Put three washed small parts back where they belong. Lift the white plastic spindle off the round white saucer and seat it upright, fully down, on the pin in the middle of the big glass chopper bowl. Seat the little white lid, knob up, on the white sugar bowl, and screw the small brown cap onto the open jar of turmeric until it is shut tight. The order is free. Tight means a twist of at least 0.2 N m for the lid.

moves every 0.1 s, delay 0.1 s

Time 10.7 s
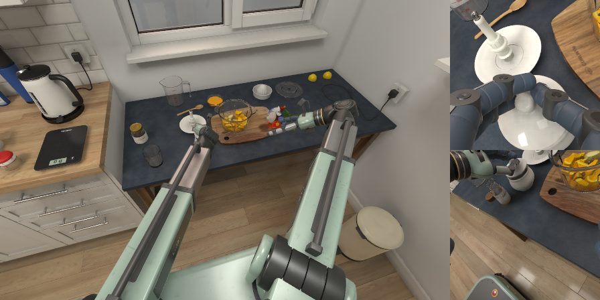C551 R553648396423558526554537576126t500425646i512574647m488574647e588613358 L473680426481560577593537494003t500514646i512501643m488486647e479638355

L500511499
L500508499
hold
L499501500
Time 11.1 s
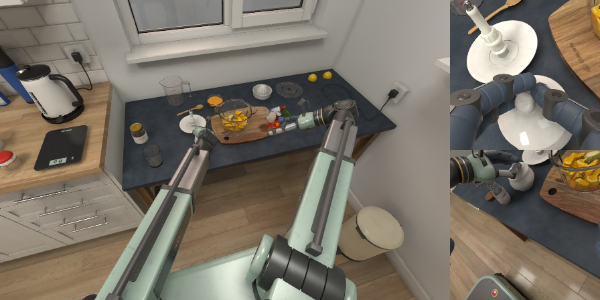C551 R553648396423558526554537576126t500425646i512574647m488574647e588613358 L473684426483560578594534494003t500513646i512501643m488486647e478641354

L499501500t500488495i500502499m500517493
Lt500486493i500504498m500519492
Lt500484492i500506497m500520491
Lt500482491i500507497m500522490
Lt500480490i500507496m500524488
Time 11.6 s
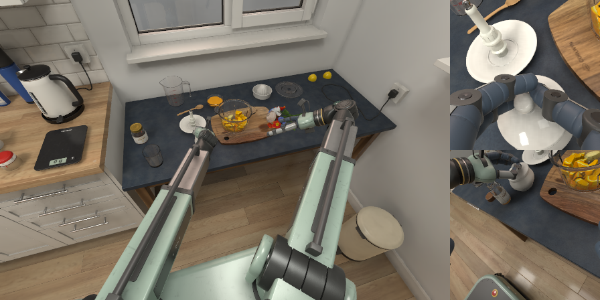C551 R553648396423558526554537576126t500425646i512574647m488574647e588613358 L473684426483560578594534494001t500512645i512503642m488486647e478641354

R498499500t500503500i500497500m500497500 Lt500482491m500522490
R489501505499502497500t500512500i500488500m500488500 Lt500492497i500502499m500510497
R476504512498505493500 Lt500501500i500498500m500499500
R460508521497509489500t500510499i500489499m500489499 Lt500503500i500496501m500497500
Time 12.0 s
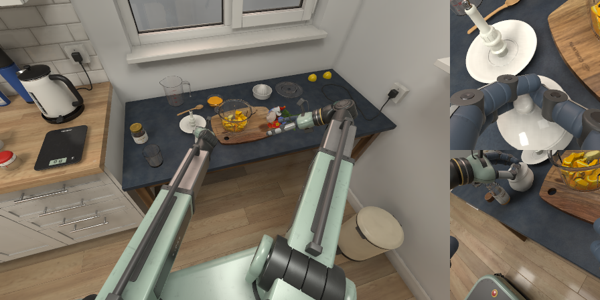C551 R551649397424559527555537575117t500432646i512566647m488566647e587613358 L473684426483560578594534494000t500512645i512505642m488486647e478641354

R448511527497512486500t500507499i500490499m500490499 L499500500t500505500i500494501m500496500
R440513530498514485500t500506500i500489500m500489500 L499489498t500515500i500483502m500487499
R437513532500514485500t500506500i500488500m500488500 L500475495t500523500i500469504m500482499
R437513532502514487500t500506500i500487500m500487500 L491463492500499497500t500516500i500472504m500486499
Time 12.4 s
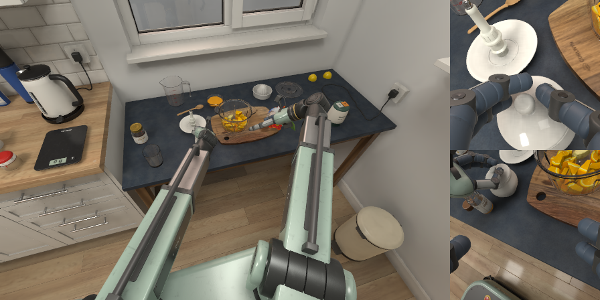C551 R535653406438571534570529566095t500442646i512553647m488553647e568610361 L473683425483560578594534494018t500522645i512495643m488478647e478641354

R437513532504514488500t500507500i500488500m500488500 L478459492501497494500t500508500i500478503
R437514532506513490500t500508500i500488500m500488500 L459468494500495491500
R437515532508512491500t500509500i500488500m500488500 L444481496500493490500i500494500
R437515532510511494500t500509500i500490500m500490500 L434493496499492489500
